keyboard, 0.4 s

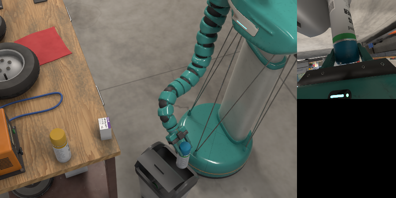R 273 1769 917, 52 64 -57, 74 0 68, 64. Camera 2428, 4 82 57, 100 -4 0

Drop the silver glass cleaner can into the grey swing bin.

> a1 f72 x10
